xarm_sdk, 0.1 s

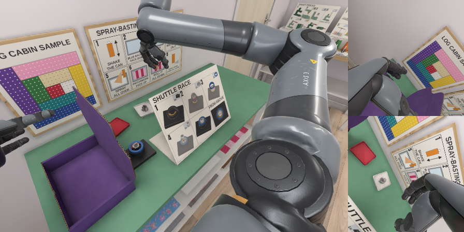R 571 -423 345, -12 -47 -88, 97 13 -20, 42, tips 17 18 123, 26 76 125, 6 77 124, -15 78 121. L 531 -6 350, 54 -78 -32, -65 -62 43, 96, tips 17 13 122, 29 -106 123, 6 -107 125, -18 -107 121. Base. Camera 111 -58 604, 54 -52 -66, -69 -72 0
right.set_servo_cartesian([570.5, -423.4, 344.8, -167.4, 26.1, 103.1])
right.set_gripper_position(371)
right.move_thumb(17.0, 18.2, 123.4)
right.move_index(26.2, 75.8, 124.8)
right.move_middle(5.6, 77.3, 124.4)
right.move_ring(-15.4, 77.9, 121.2)
left.set_servo_cartesian([530.6, -5.6, 349.6, 127.2, -57.7, 1.7])
left.set_gripper_position(850)
left.move_thumb(16.9, 12.6, 122.0)
left.move_index(29.1, -106.0, 123.5)
left.move_middle(5.6, -106.9, 124.6)
left.move_ring(-18.0, -107.0, 121.0)
base.move(0.0, 0.0, 0.0)

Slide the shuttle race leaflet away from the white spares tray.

right.set_servo_cartesian([561.5, -434.8, 329.1, -158.2, 24.4, 103.0])
right.set_gripper_position(397)
right.move_thumb(16.6, 15.1, 123.7)
right.move_index(26.5, 77.3, 124.9)
right.move_middle(5.6, 77.0, 124.4)
right.move_ring(-15.5, 77.7, 121.2)
left.set_servo_cartesian([530.7, -5.6, 349.5, 127.2, -57.7, 1.7])
